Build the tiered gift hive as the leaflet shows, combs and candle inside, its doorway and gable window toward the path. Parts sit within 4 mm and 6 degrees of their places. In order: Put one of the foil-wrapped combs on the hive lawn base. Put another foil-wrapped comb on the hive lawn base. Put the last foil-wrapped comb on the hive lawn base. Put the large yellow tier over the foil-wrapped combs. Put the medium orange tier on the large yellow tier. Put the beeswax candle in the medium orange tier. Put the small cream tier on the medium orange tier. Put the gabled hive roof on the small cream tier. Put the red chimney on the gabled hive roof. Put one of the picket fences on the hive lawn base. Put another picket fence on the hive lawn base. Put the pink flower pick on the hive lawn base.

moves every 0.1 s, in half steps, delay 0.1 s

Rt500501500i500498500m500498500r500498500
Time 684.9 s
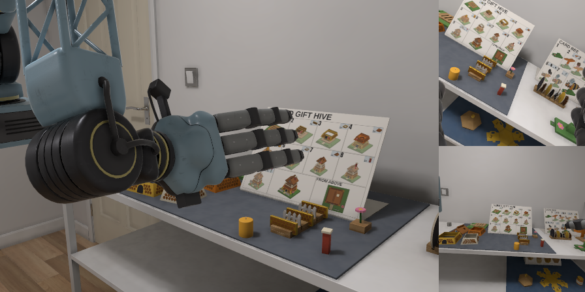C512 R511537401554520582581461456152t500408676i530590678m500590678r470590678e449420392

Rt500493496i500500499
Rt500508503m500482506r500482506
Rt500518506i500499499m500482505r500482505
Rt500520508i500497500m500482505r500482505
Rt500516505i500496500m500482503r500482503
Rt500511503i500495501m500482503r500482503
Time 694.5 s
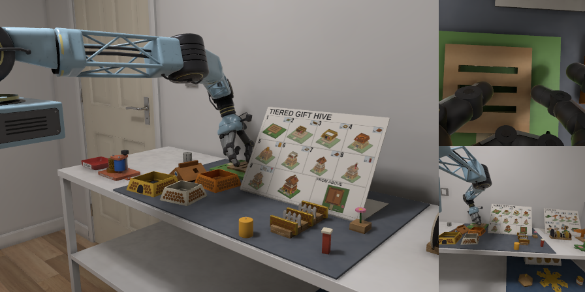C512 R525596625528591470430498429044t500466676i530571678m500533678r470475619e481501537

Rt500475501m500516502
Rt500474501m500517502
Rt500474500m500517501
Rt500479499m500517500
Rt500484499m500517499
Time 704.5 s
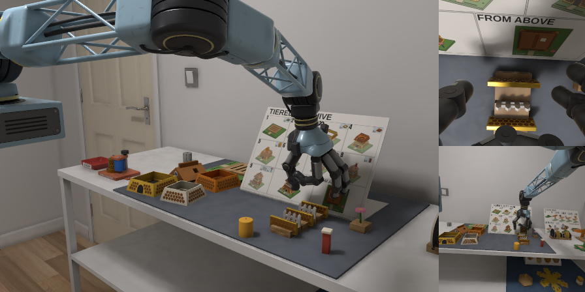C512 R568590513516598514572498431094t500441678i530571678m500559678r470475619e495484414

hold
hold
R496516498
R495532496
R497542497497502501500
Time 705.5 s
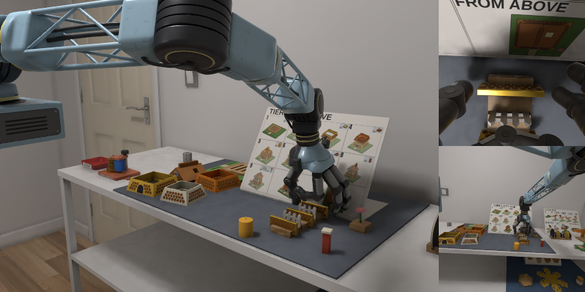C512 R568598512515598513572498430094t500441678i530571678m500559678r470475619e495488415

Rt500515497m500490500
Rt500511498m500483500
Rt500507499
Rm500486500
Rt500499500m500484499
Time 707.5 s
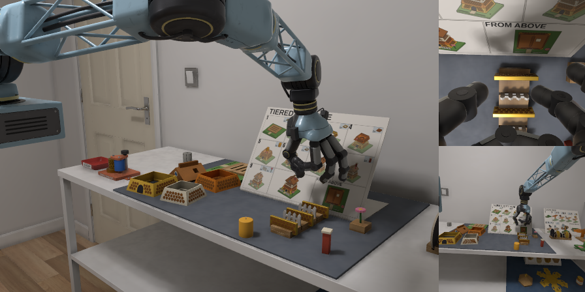C512 R566573516516598512568497427052t500457675i530571678m500532677r470475619e493471416

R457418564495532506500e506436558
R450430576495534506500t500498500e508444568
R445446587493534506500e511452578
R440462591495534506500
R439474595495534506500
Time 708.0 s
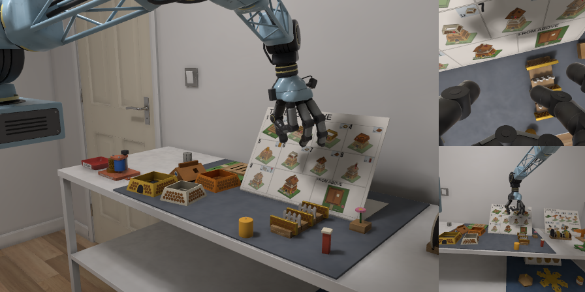C512 R554555534514599503545497411059t500449676i530571678m500532677r470475619e495457433

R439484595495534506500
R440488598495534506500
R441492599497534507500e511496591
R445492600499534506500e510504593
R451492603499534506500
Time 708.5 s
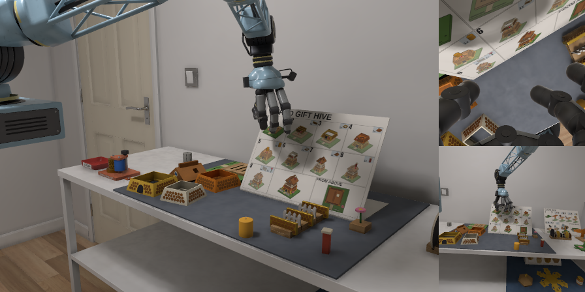C512 R540551556509600497519495402060t500449676i530571678m500532677r470475619e498454452

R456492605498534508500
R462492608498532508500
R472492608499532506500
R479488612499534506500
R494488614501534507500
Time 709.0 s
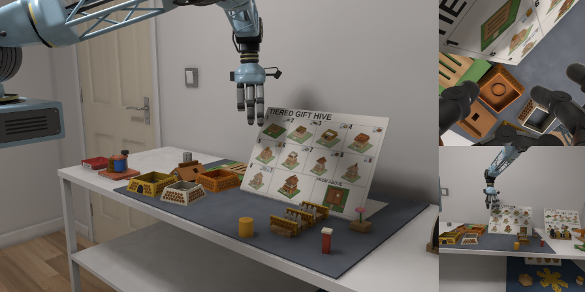C512 R529549586500600494486494401060t500449676i530571678m500532677r470475619e497457485

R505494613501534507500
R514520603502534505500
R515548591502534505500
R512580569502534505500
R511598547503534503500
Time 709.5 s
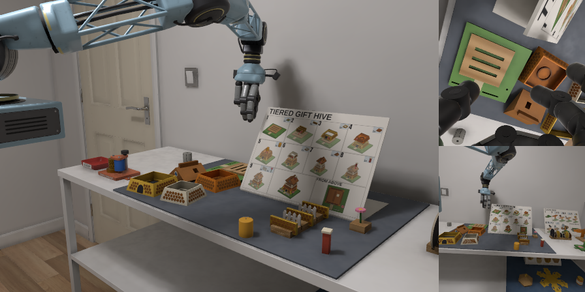C512 R531554612491600495457492410060t500449676i530571678m500532677r470475619e493470511

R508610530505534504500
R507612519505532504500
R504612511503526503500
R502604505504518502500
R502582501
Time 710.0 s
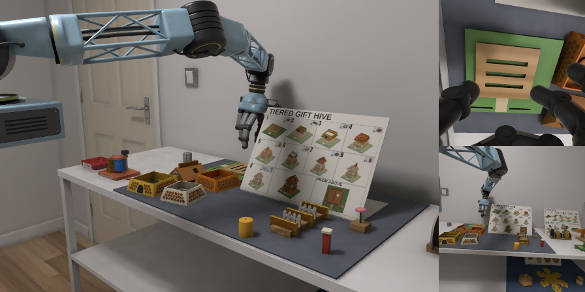C512 R532579619486599499436490424060t500449676i530571678m500532677r470475619e493485518

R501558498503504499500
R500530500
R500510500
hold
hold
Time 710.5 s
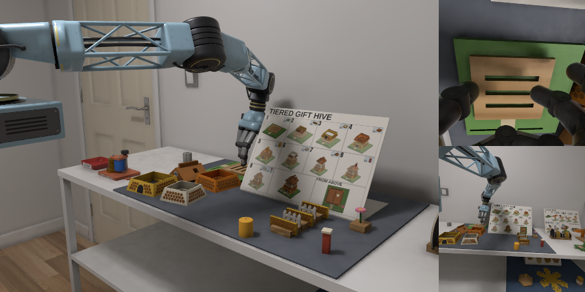C512 R532592619486599501433491427060t500449676i530571678m500532677r470475619e493493518

Rt500490500m500512502
Rm500517502
Rm500517502
Rm500515500
Rm500512499
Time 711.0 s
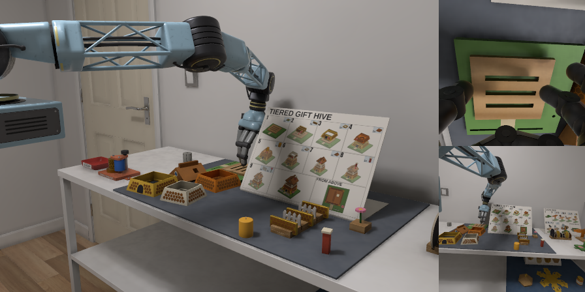C512 R532592619486599501433492427084t500441676i530571678m500548679r470475619e493492518

hold
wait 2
Rm500501500
hold
hold
R498480499
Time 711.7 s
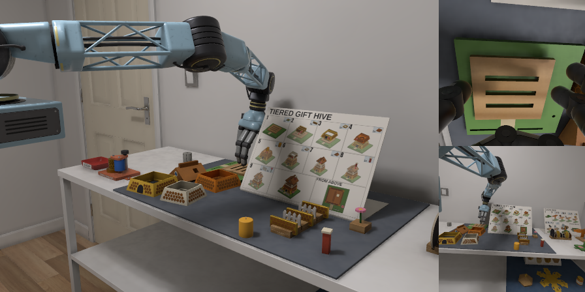C512 R532592619486599501433492427095t500440676i530571678m500558678r470475619e493492518

R498456499500498500500
R499426497499492497500
R498408495499484497500e502452490
R496396489497474497500
R492392483497468497500
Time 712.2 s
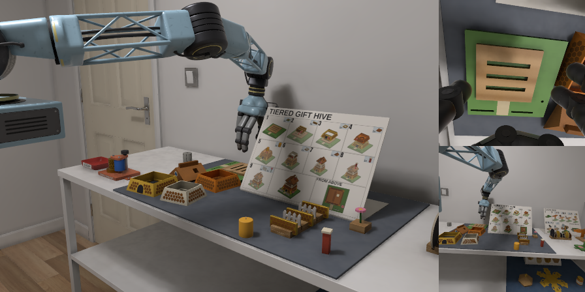C512 R532576618488599500438492422095t500440676i530571678m500558678r470475619e494484516

R489392475498464495500
R485398465498462495500
R481410445498462495500
R474428428498462495500
R468458412498462495500
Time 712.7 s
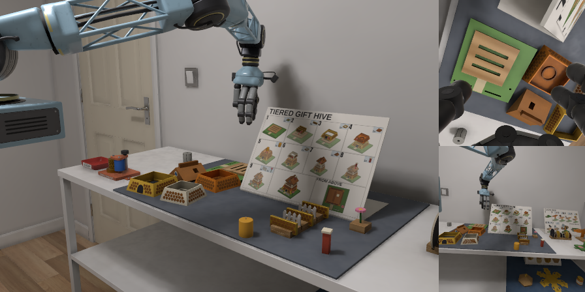C512 R527549607495600495470494405095t500440676i530571678m500558678r470475619e495463501

R466486401499464497500
R479510393499464497500
R493518391499462497500e513486389
R513518391500462496500e512494393
R527518394502464496500
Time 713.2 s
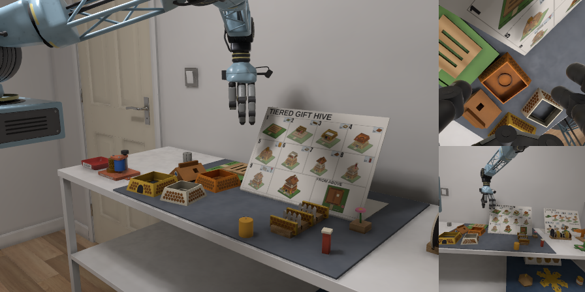C512 R523549583501600495499495400095t500440676i530571678m500558678r470475619e498455479

R539516397502464496500
R546516400502462496500
R553514403502462496500
R557514405502464496500
R561512407503464495500e494520412
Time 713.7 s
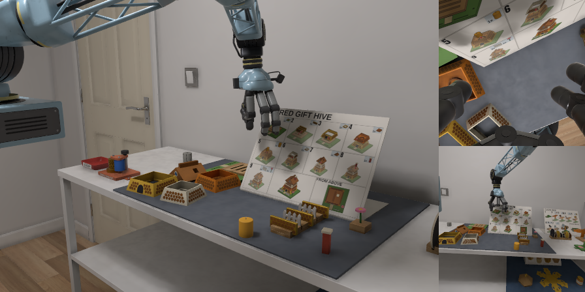C512 R534553557507600498532496405095t500440676i530571678m500558678r470475619e498455453

R563512410504464495500
R567512412504464495500
R569512413504464495500
R568518415504464495500
R565528416503468497500
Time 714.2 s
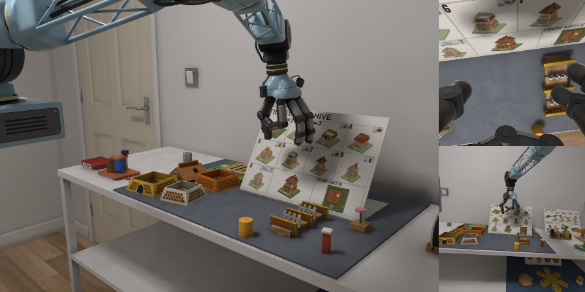C512 R551557534510599505561498421095t500440676i530571678m500558678r470475619e496460431

R560544422503478499500e494546447
R557558429501488498500e496550456
R546576442e502554472
R537588453e504556482
R526596468
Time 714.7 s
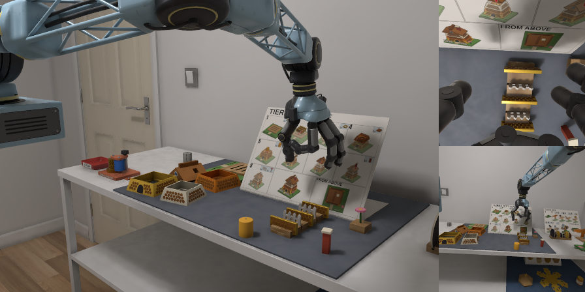C512 R566573515510599508572498431095t500440676i530571678m500558678r470475619e495475418

R515594481
R506576492
R501554498
R500528500
hold
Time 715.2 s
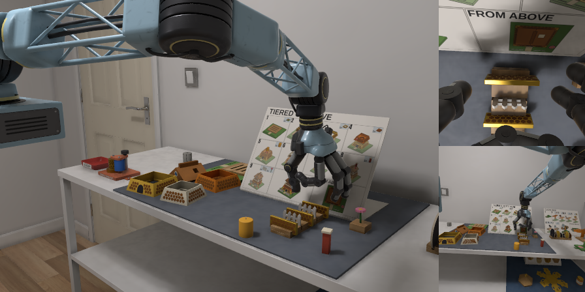C512 R568591512510599508572498430095t500440676i530571678m500558678r470475619e496485419

hold
hold
R501516498
R502534496503500499500
R501542498
R501536498
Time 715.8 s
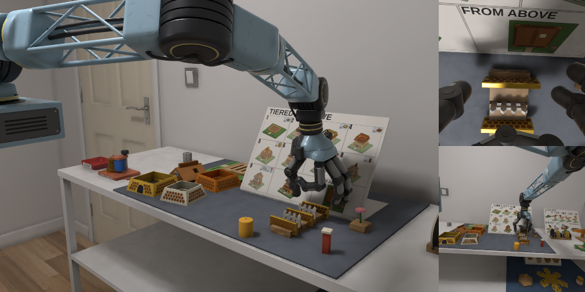C512 R569594512511599508572498430095t500440676i530571678m500558678r470475619e497487419

R500522500
hold
hold
hold
Rt500510500m500484500
